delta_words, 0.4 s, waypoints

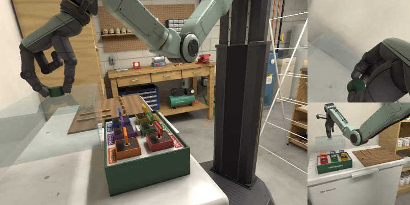R -236 69 394, -1 100 -1, -96 -1 -28, 24, tips 19 35 148, 31 78 150, 8 78 149, -14 50 68. Base. Camera 297, -2 30 95, 100 8 0

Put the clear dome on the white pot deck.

R right 94 up 14 away 27 tipright 1 close 15t501510498i499495499m499495498r500501499 B500500500
